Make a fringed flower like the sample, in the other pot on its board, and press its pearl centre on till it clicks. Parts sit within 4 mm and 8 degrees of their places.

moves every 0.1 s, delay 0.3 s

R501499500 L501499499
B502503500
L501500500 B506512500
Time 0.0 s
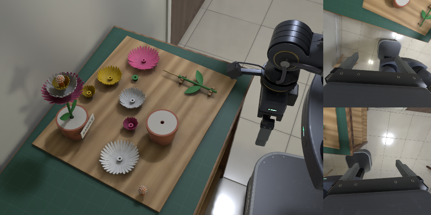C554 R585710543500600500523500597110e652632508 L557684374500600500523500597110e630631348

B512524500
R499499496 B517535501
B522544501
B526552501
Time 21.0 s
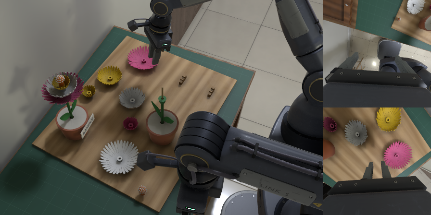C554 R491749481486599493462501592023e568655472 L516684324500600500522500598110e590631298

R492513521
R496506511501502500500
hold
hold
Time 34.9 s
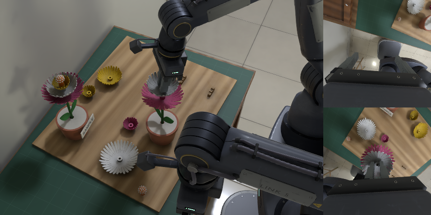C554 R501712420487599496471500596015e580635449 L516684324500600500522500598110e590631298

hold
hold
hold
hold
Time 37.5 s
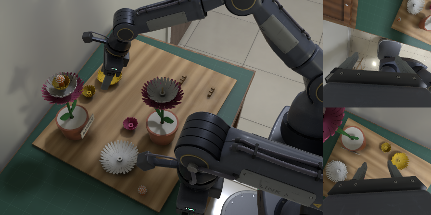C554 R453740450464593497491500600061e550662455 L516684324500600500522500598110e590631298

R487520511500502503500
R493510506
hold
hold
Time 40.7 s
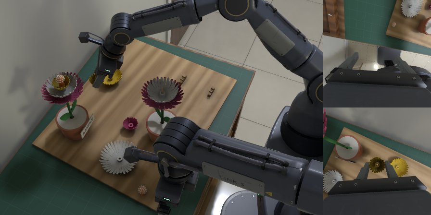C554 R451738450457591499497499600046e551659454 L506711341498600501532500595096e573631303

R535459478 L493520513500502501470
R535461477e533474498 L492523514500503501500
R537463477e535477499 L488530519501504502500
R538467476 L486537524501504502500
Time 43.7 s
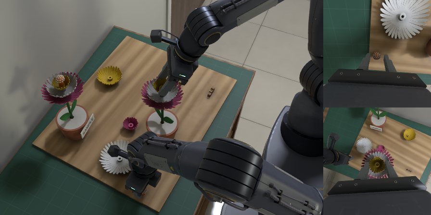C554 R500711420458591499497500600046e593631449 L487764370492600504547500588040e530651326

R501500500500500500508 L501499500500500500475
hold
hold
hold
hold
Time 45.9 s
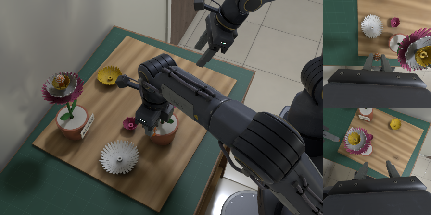C554 R527702442457590499497500600054e625631454 L495719394492600504546500589024e544639330

L505479520
L505486518501501500500
L505493521
L507497527500501500500
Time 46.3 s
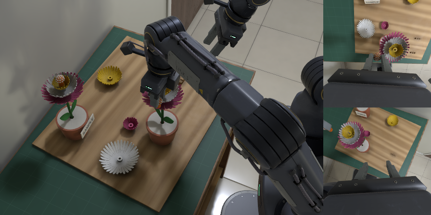C554 R532703446458591498497500600054e633633454 L498704405492600504545500589024e545639337

L506503528
L505507523500501500500
L503505513
hold
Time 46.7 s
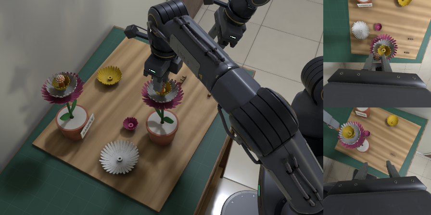C554 R532703446458591499497500600054e632633454 L500702416493600504547500588024e544642347

L501499499
hold
hold
hold
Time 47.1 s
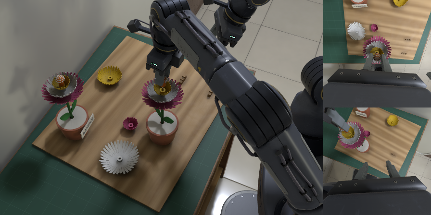C554 R532703446458591499497500600054e632633454 L500703420493600504547500588024e544643349

hold
L501500498
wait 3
L501503499
L501508499
L501511499
L500511499
L501511498
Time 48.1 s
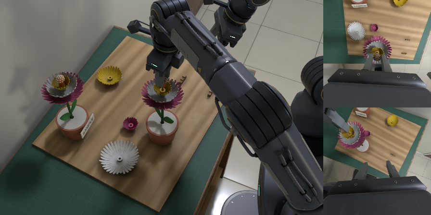C554 R532703446458591498497500600054e632633454 L501704420493600504547500588024e544643349

L501510499
L501513499
L500516499499500500500
L500517498
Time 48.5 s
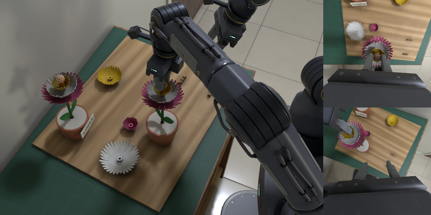C554 R532702446458591498497500600054e632632454 L500708420492600505547500588024e543643349

hold
hold
hold
L501509498
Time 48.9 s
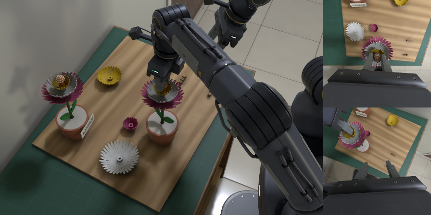C554 R532703446458591499497500600054e632632454 L500709420491599505547500588024e543643349

L501503498
L500498499
L501494499
hold
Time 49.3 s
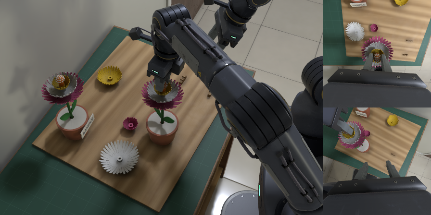C554 R532703446458591499497500600054e632633454 L501709420491600505547500588024e543643349

L502496499
L501498499
hold
L500498499
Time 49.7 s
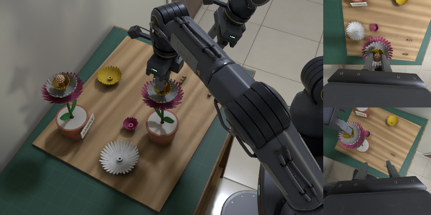C554 R531703446458591498497500600054e632633454 L500708420492600504547500588024e543643349

L501492499
L501487499
L501489499
hold
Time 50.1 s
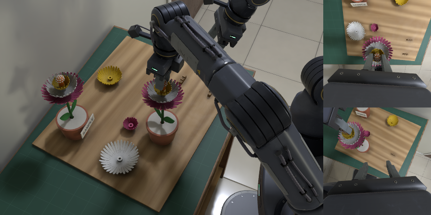C554 R531702446458591498497500600054e632633454 L500707420492600504547500588024e543643349

hold
hold
L502505499
L502510499
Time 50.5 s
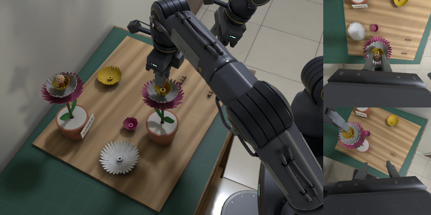C554 R532703446458591498497500600054e632633454 L500704420492600504547500588024e544643349

L501512499
L501511499501500500510
L501507499
hold
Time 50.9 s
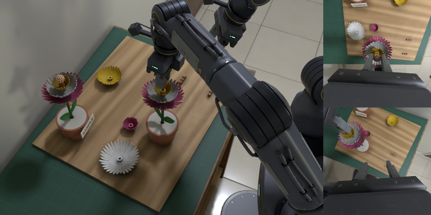C554 R532703446458591498497500600054e632633454 L501706420492600504547500588024e544643349

hold
hold
hold
hold
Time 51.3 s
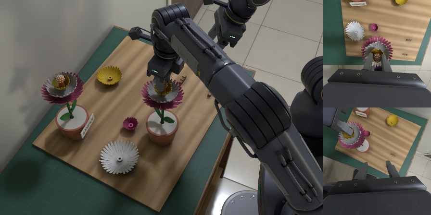C554 R532703446458591498497500600054e632633454 L501709420492600504547500588028e543643349

hold
hold
L501491499
L501484499499500499500
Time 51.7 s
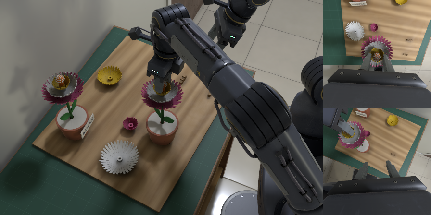C554 R532703446458591498497500600054e632633454 L501709420492600504547500588034e543643349

L501485498498500497500
L501491498498500496500
L501496497498500495500
L502496497497500495500
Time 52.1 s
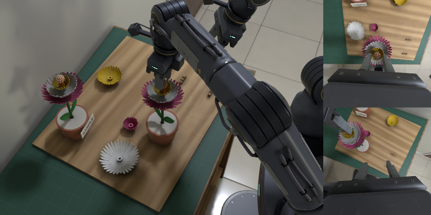C554 R532703446458591499497500600054e632633454 L501705420493600504547500588034e544643349

hold
hold
hold
L500499499500500500466
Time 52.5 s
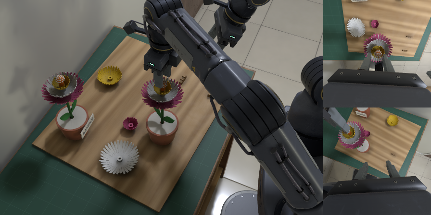C554 R531703446458591499497500600054e632633454 L501703419500600500547500588034e542645352

hold
hold
hold
hold
hold
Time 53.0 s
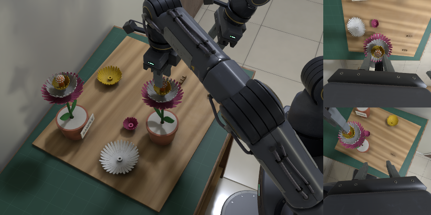C554 R531703446458591498497500600054e632633454 L501703419500600500547500588023e542646353

hold
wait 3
L501504499
L501509499
L501512499
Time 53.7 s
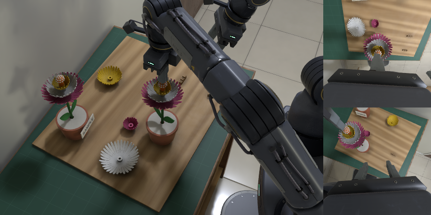C554 R532703446458591498497500600054e632633454 L501703419500600500547500588000e542645353

L502512499
L501517499500500500500
L500521499
L500521499
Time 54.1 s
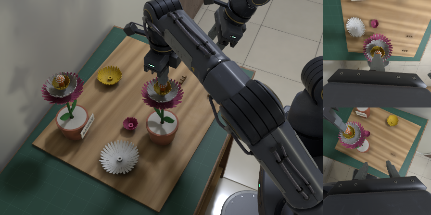C554 R532702446458591499497500600054e632632454 L501705420500600500547500588000e541645352

hold
hold
L500521498
L500519498
L500513498
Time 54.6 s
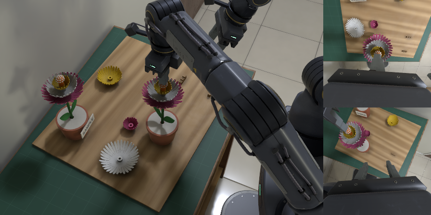C554 R532703446458591499497500600054e632632454 L501705420499600502547499588000e542645352

L500506498
L500499498
L501494499499500499540
L501493499
hold
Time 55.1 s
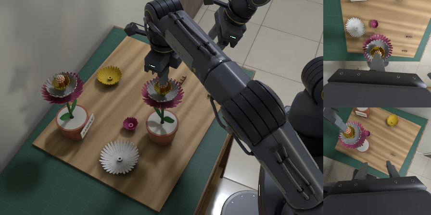C554 R532703446458591499497500600054e632633454 L501705420500600501547500588000e542645352

hold
hold
hold
hold
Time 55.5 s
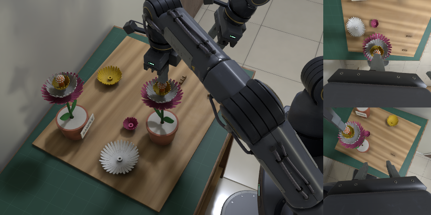C554 R532702446458591498497500600054e632633454 L501703420500600500547500588002e542646353

hold
hold
hold
hold
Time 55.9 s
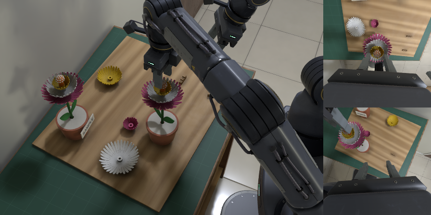C554 R532702446458591498497500600054e632633454 L501703420500600500547500588040e542645353

L501501499501500502500
L500503499502500505500
L500504499503500506500
L500505500503500505500
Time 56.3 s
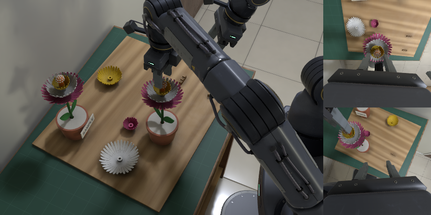C554 R532703446458591498497500600054e632633454 L501703420500600500547500588040e542645353

L500508499502500503500
L500510499
L501507499
L501503499
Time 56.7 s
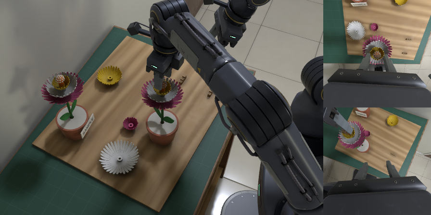C554 R532703446458591498497500600054e632633454 L501706420493600504547500588040e544643350

hold
L501499499500500500475
L501499499
hold
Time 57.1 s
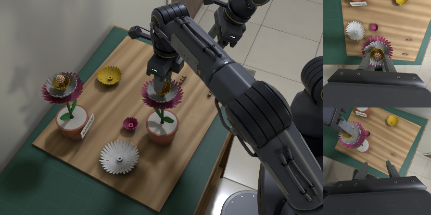C554 R532703446458591498497500600054e632633454 L501708420492600504547500588040e544643350

hold
hold
hold
hold
hold
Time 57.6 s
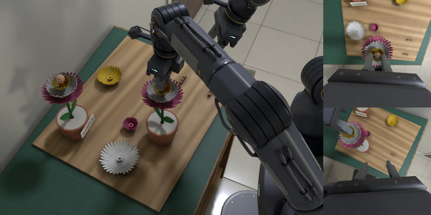C554 R532703446458591498497500600054e632633454 L501708420493600504547500588024e544643350

L501497499
L501495499
L501495499
hold
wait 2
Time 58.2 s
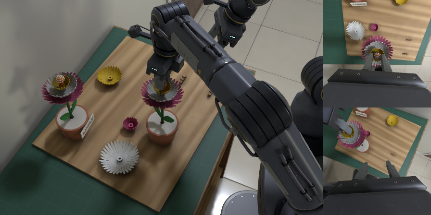C554 R532703446458591498497500600054e632633454 L501707420493600504547500588024e544643350

L500502499
L500504499500500500510e496502498
L501504499e496502498
L501501499
hold
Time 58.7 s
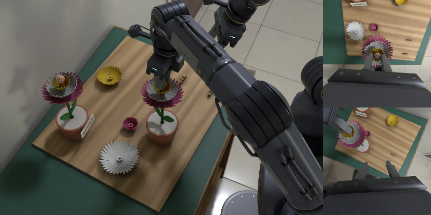C554 R532703446458591498497500600054e632632454 L500708420493600504547500588024e543643350

hold
hold
hold
hold
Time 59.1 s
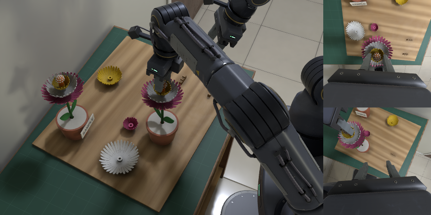C554 R532703446458591498497500600054e632632454 L500708420493600504547500588034e543643349

L501488499
L501477498
L502474498
L504479496
L509484491
L515485485
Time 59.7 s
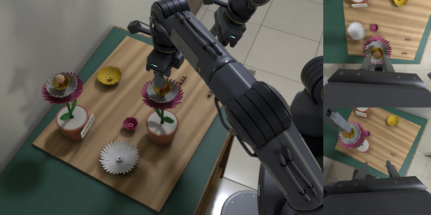C554 R532703446458591498497500600054e632632454 L501703420493600504547500588034e543643349

L520485479
L524483475
L522485476
L517489481
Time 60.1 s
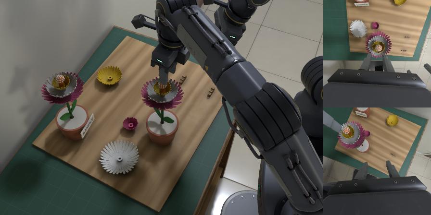C554 R531703446458591498497500600054e632632454 L506695415492600504547500588034e548638344

L509495490500500500500
L504498496
hold
hold
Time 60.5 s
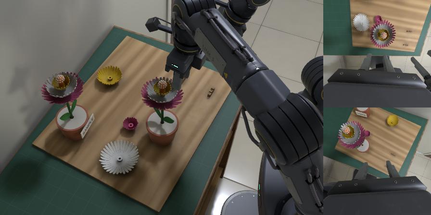C554 R532703446458591498497500600054e632632454 L512691407492600504547500588034e553635336

R502499499
hold
hold
hold
hold
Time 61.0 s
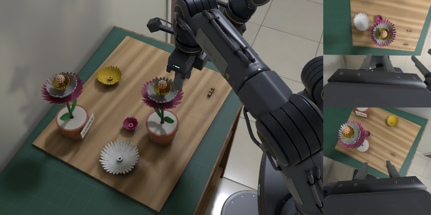C554 R532703446458591499497500600054e632632454 L513691407492600504547500588034e553634335

hold
hold
hold
hold
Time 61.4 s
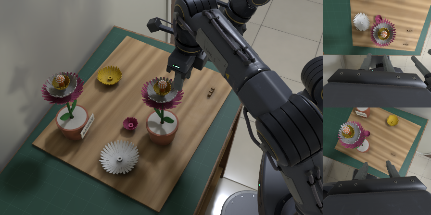C554 R532703446458591499497500600054e632632454 L513691407492600504547500588034e553634335

hold
hold
hold
hold
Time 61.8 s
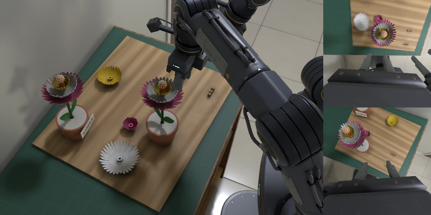C554 R532703446458591499497500600054e632632454 L513691407492600504547500588034e553634335

done
